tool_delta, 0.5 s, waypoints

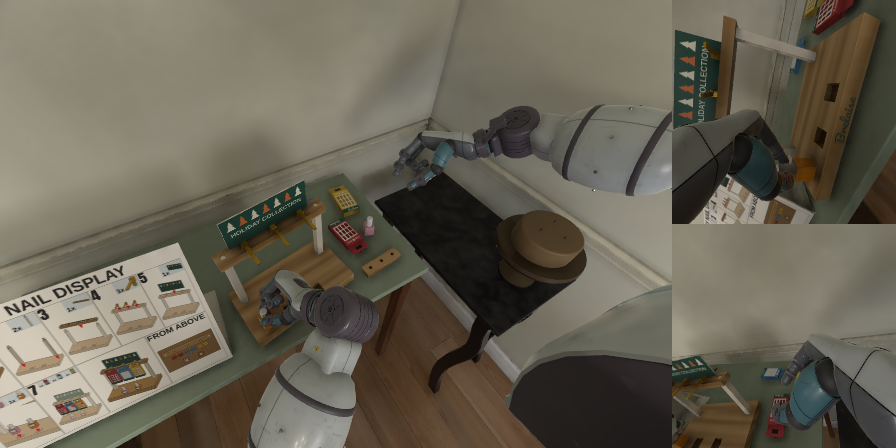R 174 489 570, -66 65 -38, -50 0 86, 19, tips 21 31 153, 22 85 155, 9 54 93. L -157 639 283, -68 71 -17, 33 9 -94, 3, tips 22 -41 153, 24 -74 155, 9 -55 79. Base. Camera 1511, 0 76 65, 100 0 0

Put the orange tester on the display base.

R497502504500498501501t500500500i500500500m499500500 L502500502500500500497t501492498i501508498m500500500 B500500500
